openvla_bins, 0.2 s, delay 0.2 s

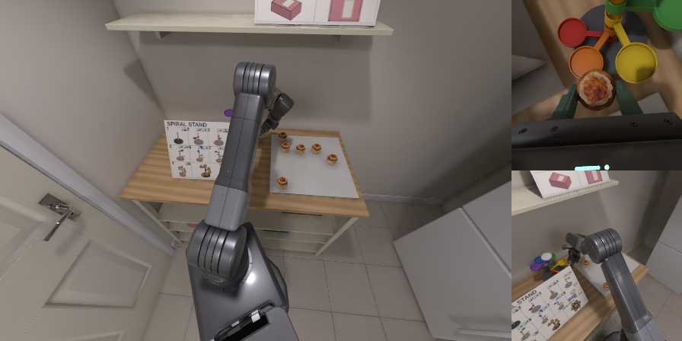R 33 -222 979, -45 38 81, 44 -69 57, 53. Base. Head -24 50. Camera 1578, 0 -64 -77

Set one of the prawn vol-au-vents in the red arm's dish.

88 131 134 128 127 127 121 128 128 128 128 128
